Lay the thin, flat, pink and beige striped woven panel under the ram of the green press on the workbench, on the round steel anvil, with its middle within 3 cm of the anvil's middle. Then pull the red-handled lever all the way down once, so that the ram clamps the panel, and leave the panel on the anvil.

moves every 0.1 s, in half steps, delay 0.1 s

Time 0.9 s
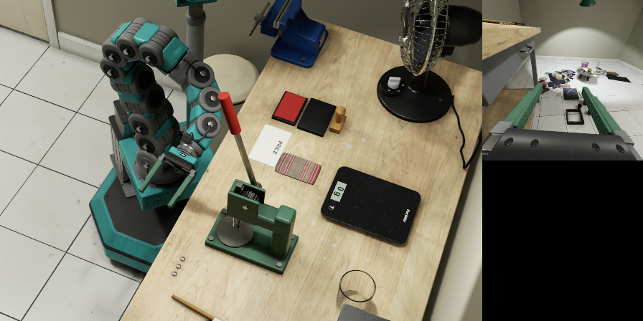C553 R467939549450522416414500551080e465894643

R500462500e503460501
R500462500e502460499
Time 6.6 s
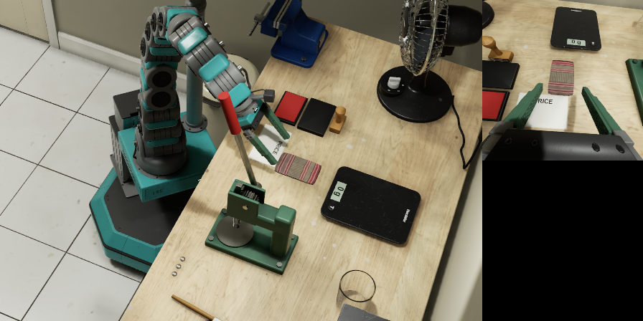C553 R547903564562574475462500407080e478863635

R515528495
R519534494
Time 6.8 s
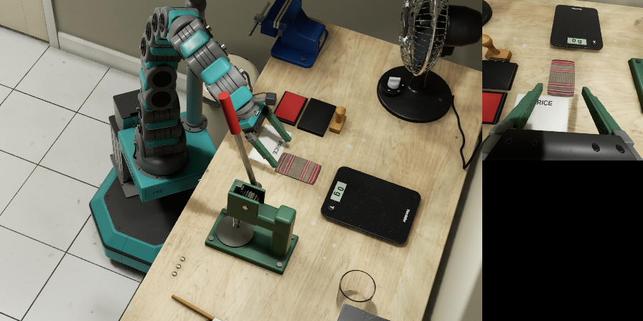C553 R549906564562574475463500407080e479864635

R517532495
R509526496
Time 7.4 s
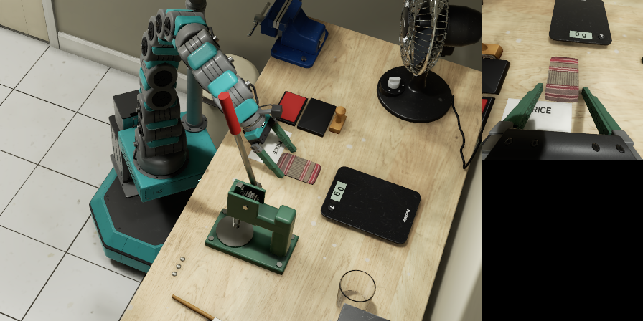C553 R553914563562574475463500407080e482866635

hold
R497498499500500500460
R497498499500500500460
R497498499500500500460
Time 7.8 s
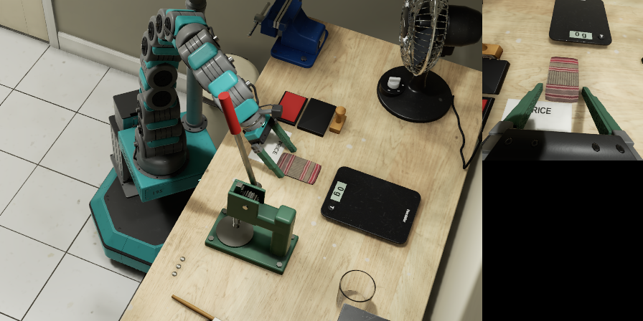C553 R553914563562574475463500407080e483866635

R499500498500500500460
R500500500500500500490
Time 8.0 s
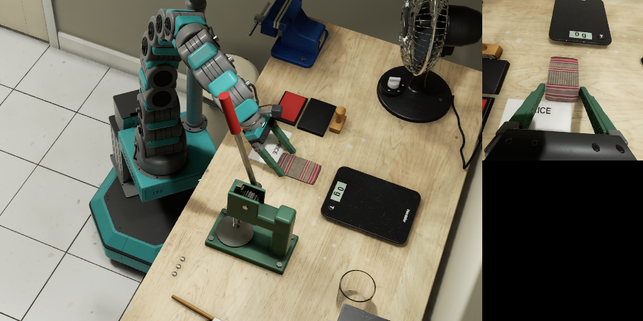C553 R553914563562574475463500407069e483866635

R498500501500500500490
R496494502500500500490
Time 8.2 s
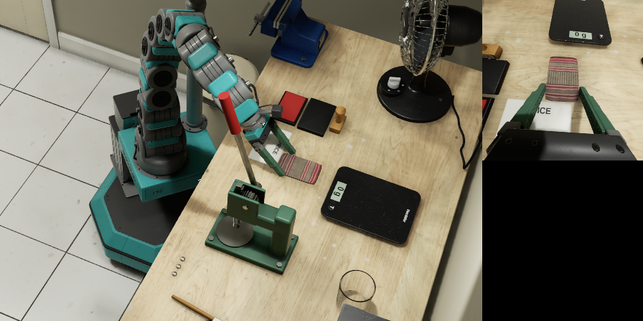C553 R553914563562574475462500407068e483866634

R494488501
R492478501
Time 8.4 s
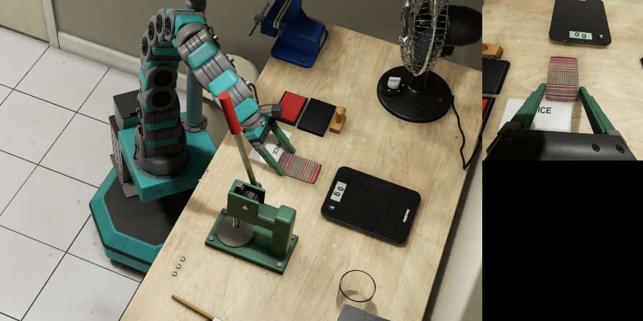C553 R553913563562575475462500407068e483866635

R490468502
R489466505
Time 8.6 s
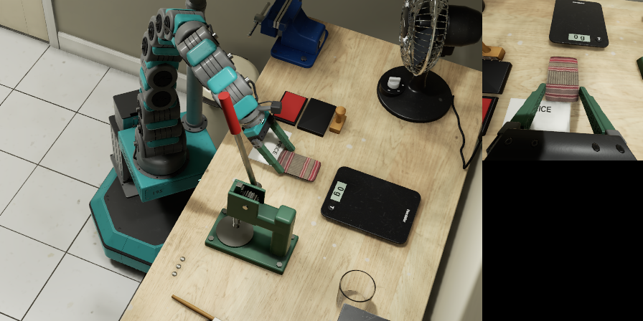C553 R552910563562574475462500407068e482866635

R491474504
R494482501
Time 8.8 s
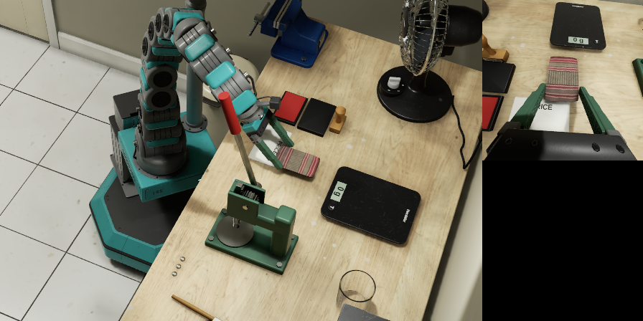C553 R551907564562575475462500407068e482865635

R497492499
hold
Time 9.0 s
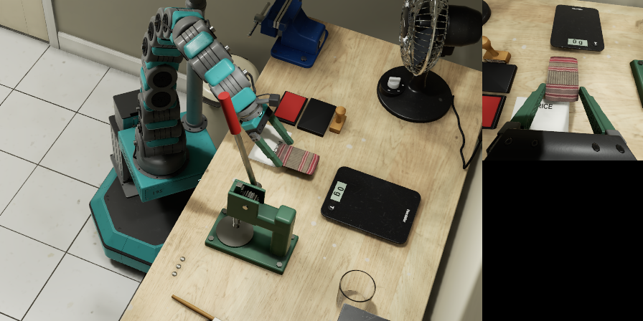C553 R551905564562574475462500407068e481864635

hold
hold
R490498491
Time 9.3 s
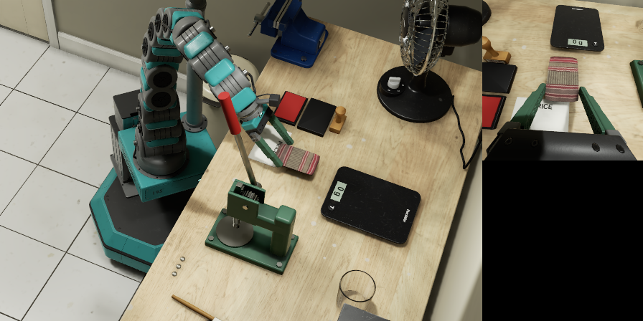C553 R551906564562574475463500407068e481864635

R481498480
R468498466e476496469
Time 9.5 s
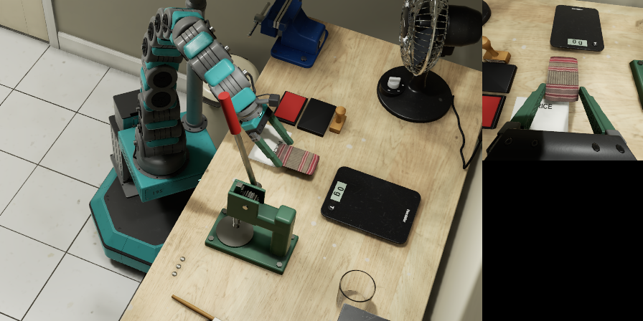C553 R550905563562574475463500407068e481864634

R456496454
R445494443
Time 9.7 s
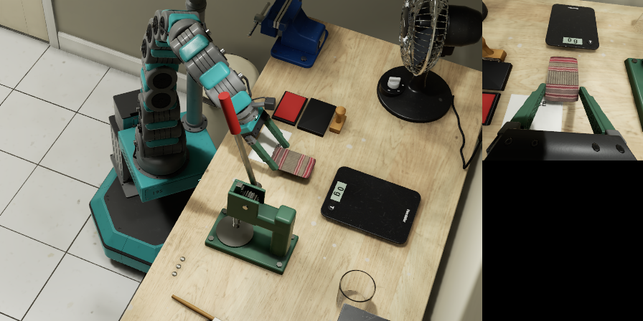C553 R547905560562575475463500407068e478864631

R439494435e478502449
R437494429e477504442
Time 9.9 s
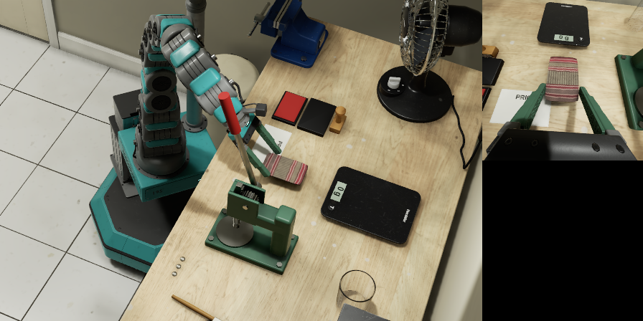C553 R541905553562575475463500407068e475863626

R437494429
R438500433
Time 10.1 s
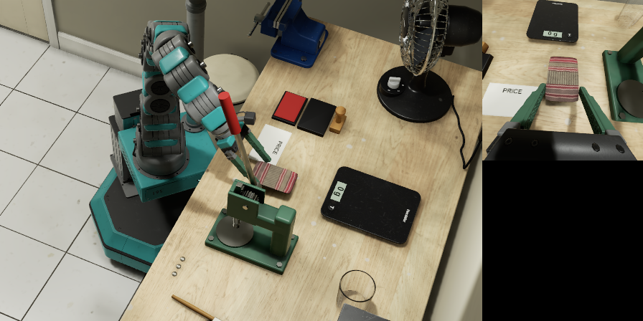C553 R534904546562575475463500407068e472864619

R441502434
R442504436
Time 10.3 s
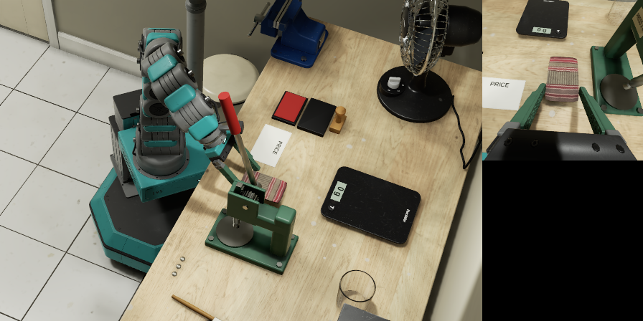C553 R527904538562575476463500407068e468864612

R445506439
R459508439
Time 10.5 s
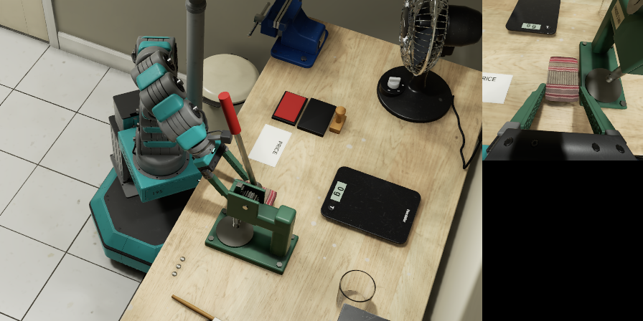C553 R521905531562575475463500407068e465866606

R470504441
R479502446
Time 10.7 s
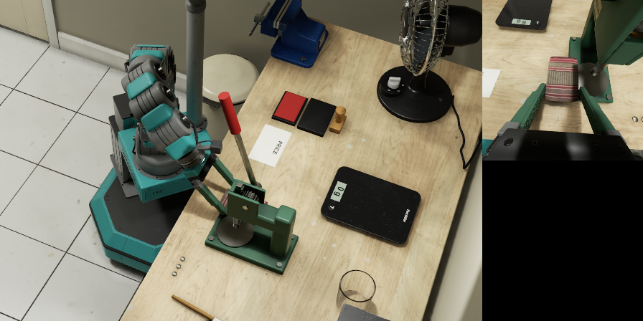C553 R516906524562575476463500407068e462867599

R485500450
R490500456
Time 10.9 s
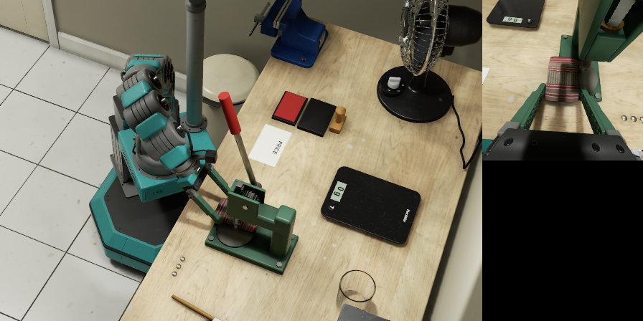C553 R514906518562575476463500407068e461869592

R491502460
R496504476
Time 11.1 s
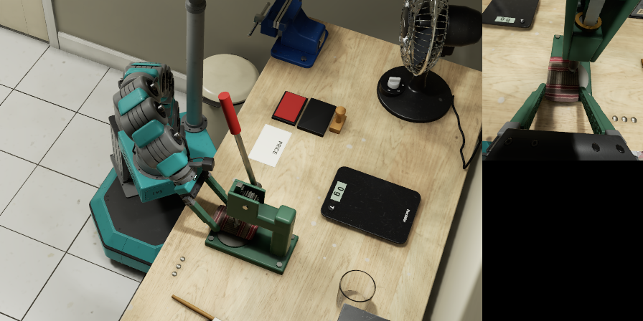C553 R512906513562575475463500407068e460871587

R499508492
hold
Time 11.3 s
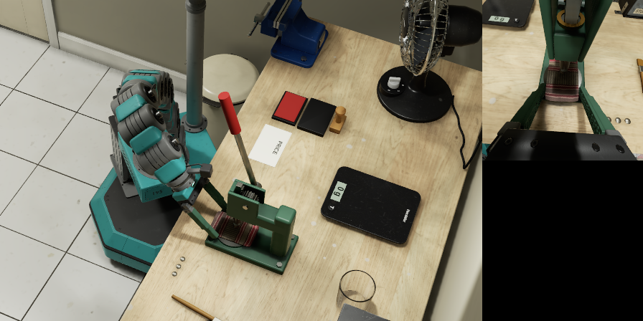C553 R512907509562575475463500407068e459872584

hold
hold
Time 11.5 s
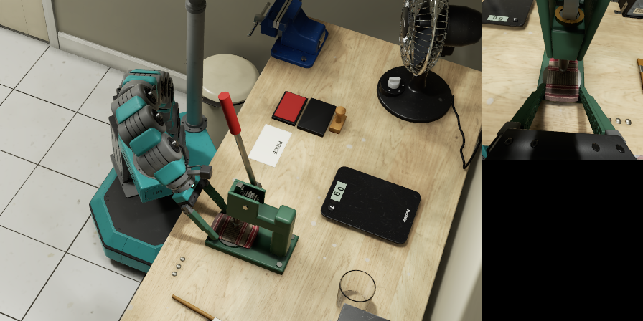C553 R512907509562574475463500407068e459872584

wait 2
R499500503
R500500504
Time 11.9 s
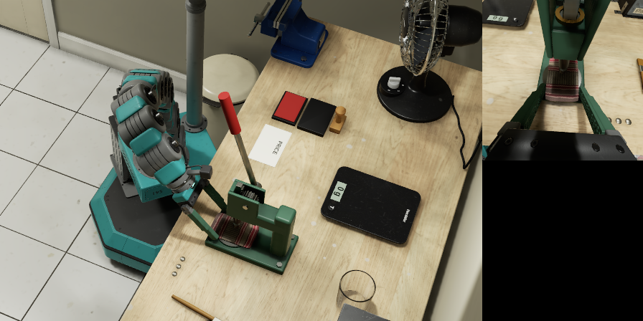C553 R512907509562574475462500407068e459872584

hold
hold
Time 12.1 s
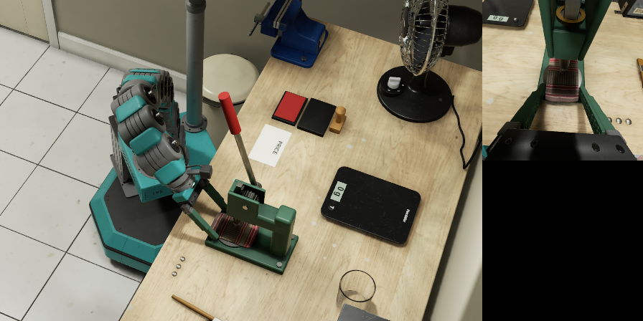C553 R512907510562574475462500407068e459872584

hold
R499500503500500500512
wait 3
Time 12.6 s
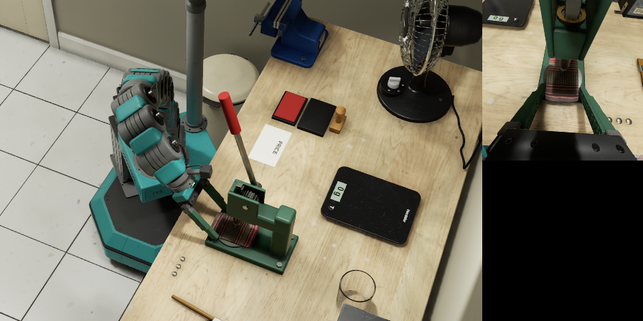C553 R512907510562574475462500407068e459872584

hold
hold
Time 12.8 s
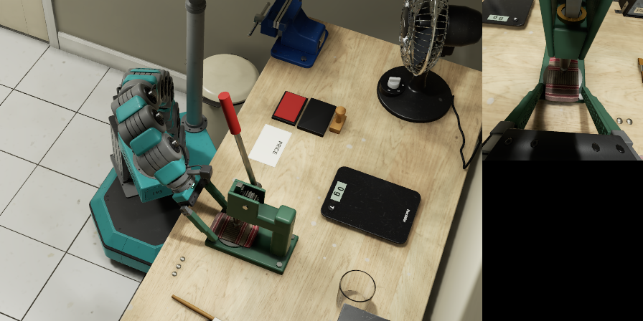C553 R512908510562574475462500407080e459872584

hold
hold
R491494504499500498500
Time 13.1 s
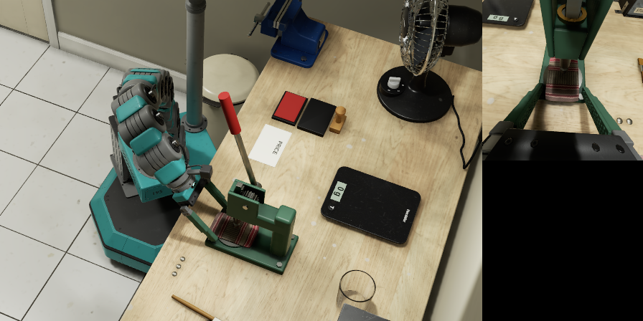C553 R512908510562574475462500407080e459872585

R480488509498500494500
R463478516496500491500
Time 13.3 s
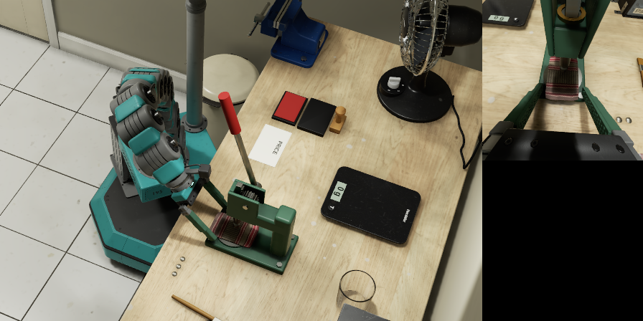C553 R511907510563574475462500407080e459872585

R452466521494500485500
R451444523490500478500
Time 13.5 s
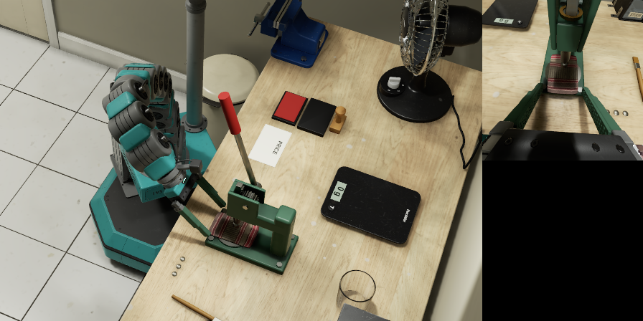C553 R507905512566570473462500407080e455871588

R459428522490500472500
R474418520489500470500
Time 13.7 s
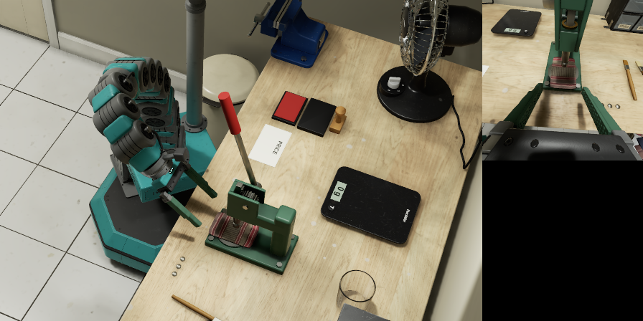C553 R501898515572563471462500407080e449870592

R489410520487500469500
R495406519487500469500
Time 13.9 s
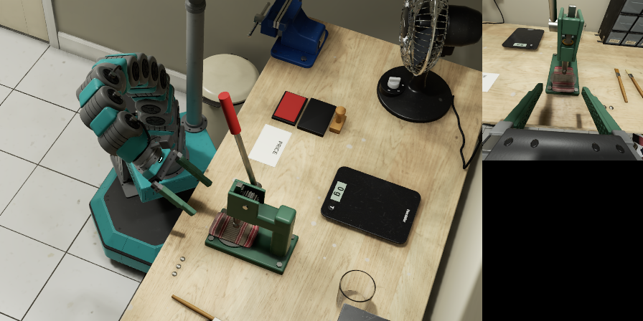C553 R499889517579552468462500407080e443870596

R495408519488500468500
R495410518488500468500
